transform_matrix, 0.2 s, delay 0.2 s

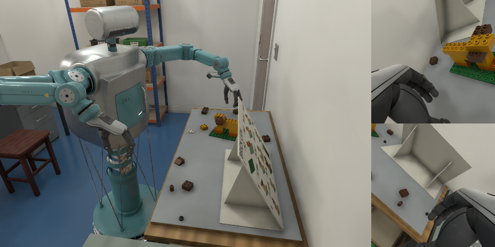R 373 -370 226, 0 0 -100, 97 26 0, 43, tips 15 18 125, 21 76 125, 4 76 125. L 529 361 123, 0 -1 -100, -90 44 0, 43, tips 15 -18 125, 21 -75 126, 4 -76 125. Base. Camera 855 -857 659, -40 79 -47, 90 43 -4
right matrix: -0.258 0.966 0.001 0.373 0.966 0.258 -0.004 -0.370 -0.004 0.000 -1.000 0.226; gripper: 0.043; thumb: 0.015 0.018 0.125; index: 0.021 0.076 0.125; middle: 0.004 0.076 0.125
left matrix: -0.437 -0.900 -0.002 0.529 -0.899 0.437 -0.013 0.361 0.013 -0.004 -1.000 0.123; gripper: 0.043; thumb: 0.015 -0.018 0.125; index: 0.021 -0.075 0.126; middle: 0.004 -0.076 0.125
base: 0.000 0.000 0.000

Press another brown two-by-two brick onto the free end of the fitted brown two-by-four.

right matrix: -0.257 0.966 0.000 0.373 0.966 0.257 -0.005 -0.370 -0.005 -0.001 -1.000 0.226; middle: 0.004 0.077 0.125
left matrix: -0.641 -0.768 -0.002 0.531 -0.768 0.641 -0.001 0.447 0.002 0.001 -1.000 0.103; index: 0.021 -0.076 0.126
